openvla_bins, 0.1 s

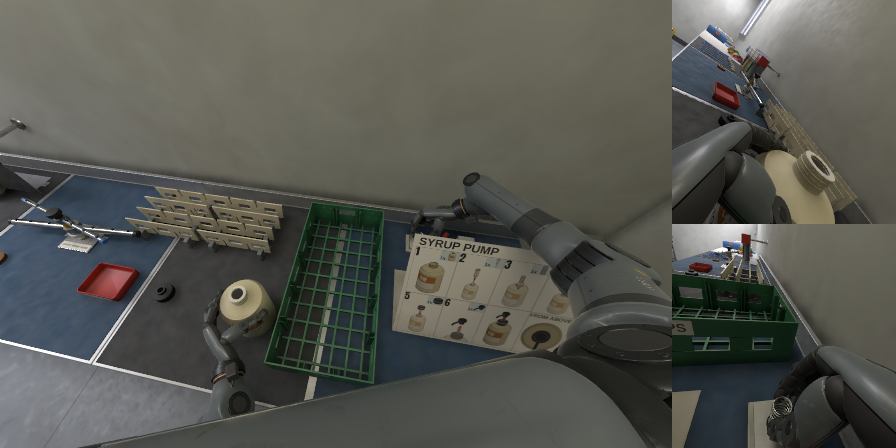R 282 40 826, -27 81 53, -76 -51 40, 18, tips 17 28 123, 25 63 124, 6 62 124, -13 40 65. L -241 198 616, 29 -62 73, 95 24 -17, 96, tips 17 21 118, 28 -100 125, 6 -104 125, -17 -102 121. Base. Head -10 53. Camera 1561, 0 -60 -80

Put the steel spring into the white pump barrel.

128 124 123 128 128 128 6 128 128 128 128 128 128 128 128 128 128 128 127 128 128 128 128 128 128 242 128 128 128 128 128 128 128 128 128 128 128 128 128 128 128 128 128
